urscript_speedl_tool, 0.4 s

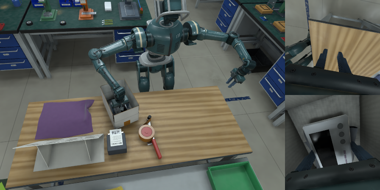R -105 1128 741, -1 100 2, -90 0 -44, 100. L 712 993 905, -26 97 -2, 9 0 -100, 30. Base. Camera 1167, 4 79 61, 100 -5 0

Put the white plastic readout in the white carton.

speedl(in_tool([0.000, -0.002, 0.014, 0.00, 0.00, 0.00]), a=5) # right
rq_move(43) # right
speedl(in_tool([0.000, 0.000, 0.000, 0.00, 0.00, 0.00]), a=5) # left
rq_move(185) # left
set_base([0.000, 0.000, 0.000])
